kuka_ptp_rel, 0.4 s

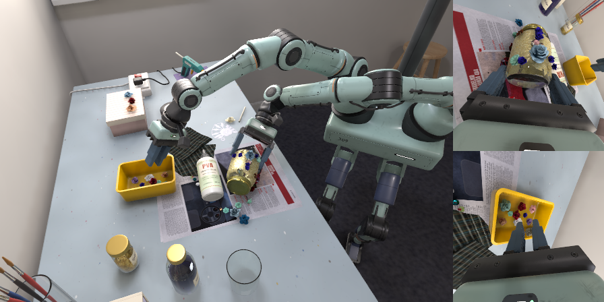R joints 19 37 -22 51 4 38 76, 505 -583 106, 47 -34 -81, 78 -27 56, 19. L joints -52 80 29 62 67 -76 140, 333 -365 49, 84 -7 -54, 21 -87 45, 87. Torso joints 209. Camera 890 -106 679, -62 -37 -69, -47 88 -5

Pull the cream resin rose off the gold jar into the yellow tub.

R: PTP_REL {A1 1.09, A2 1.68, A3 0.43, A4 -1.38, A5 0.61, A6 -0.68, A7 -0.63}
R: GRIP(14.3)
L: PTP_REL {A1 -0.01, A2 0.04, A3 0.00, A4 -0.08, A5 0.01, A6 0.01, A7 -0.04}
L: GRIP(77.3)
